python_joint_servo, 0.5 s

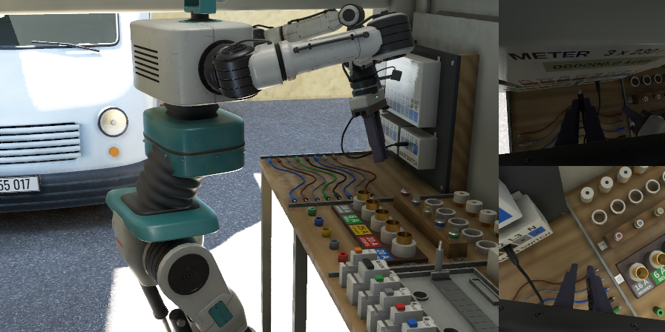R joints 105 27 -111 99 -92 84 -51, 491 -163 101, 15 -24 -96, -85 -52 0, 18. L joints 88 10 -68 63 83 -86 34, 599 -21 202, 17 -34 -93, -32 -91 27, 10. Torso joints 337. Base. Camera -511 -1349 540, 44 85 -29, 88 -47 -1
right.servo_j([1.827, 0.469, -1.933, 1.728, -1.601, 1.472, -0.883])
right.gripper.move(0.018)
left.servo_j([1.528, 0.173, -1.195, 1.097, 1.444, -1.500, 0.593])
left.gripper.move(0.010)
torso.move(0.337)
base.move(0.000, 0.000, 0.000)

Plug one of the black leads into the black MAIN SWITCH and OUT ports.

right.servo_j([1.802, 0.455, -1.947, 1.745, -1.590, 1.497, -0.668])
left.servo_j([1.536, 0.123, -1.196, 0.996, 1.437, -1.485, 0.543])
left.gripper.move(0.000)
